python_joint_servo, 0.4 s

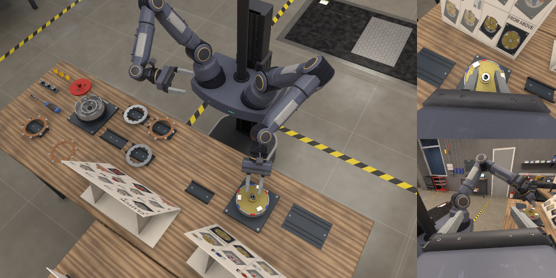R joints 24 19 25 109 53 88 53, 344 -58 283, -31 95 -7, 94 32 9, 110. L joints 55 27 54 101 93 -38 63, 572 400 137, 64 25 -73, 36 -93 0, 36. Torso joints 524. Base. Camera 1069 614 1329, -42 -35 -84, -55 83 -7
right.servo_j([0.427, 0.324, 0.440, 1.899, 0.931, 1.537, 0.933])
right.gripper.move(0.110)
left.servo_j([0.958, 0.465, 0.940, 1.768, 1.632, -0.670, 1.102])
left.gripper.move(0.036)
torso.move(0.524)
base.move(0.000, 0.000, 0.000)

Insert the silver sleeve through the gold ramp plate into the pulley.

right.servo_j([0.427, 0.326, 0.439, 1.898, 0.931, 1.536, 0.932])
left.servo_j([1.161, 0.195, 1.121, 1.878, 1.948, -0.630, 0.940])
